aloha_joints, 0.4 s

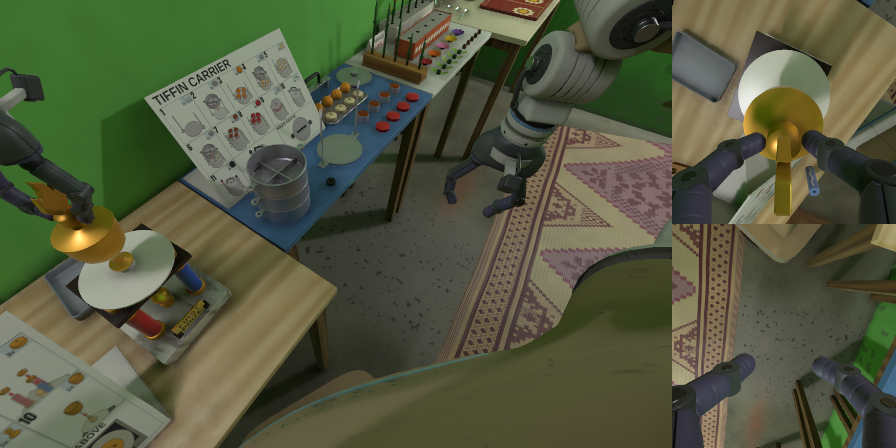R joints 133 77 -124 134 -84 10 108, 270 -403 221, 6 7 -100, 79 61 9, 45, tips 0 -31 146, 0 31 147. L joints 132 2 -133 77 -59 48 -141, 454 149 324, 0 0 -100, -55 -84 0, 28, tips 0 22 146, 0 -22 146. Torso joints 514. Base. Camera 84 -37 624, 52 -28 -81, -48 -88 0
[2.301, 0.030, -2.325, 1.339, -1.028, 0.846, -2.455, 0.22, 0.000, 0.022, 0.146, 0.000, -0.022, 0.146, 2.316, 1.348, -2.162, 2.343, -1.466, 0.180, 1.877, 0.36, 0.000, -0.031, 0.146, 0.000, 0.031, 0.147, 0.514, 0.000, 0.000, 0.000]

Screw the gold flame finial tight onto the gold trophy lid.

[2.215, 0.064, -2.152, 1.265, -1.263, 0.745, -1.694, 0.24, 0.000, 0.023, 0.146, 0.000, -0.022, 0.146, 2.316, 1.348, -2.161, 2.343, -1.466, 0.180, 1.877, 0.36, 0.000, -0.031, 0.146, 0.000, 0.031, 0.147, 0.514, 0.000, 0.000, 0.000]
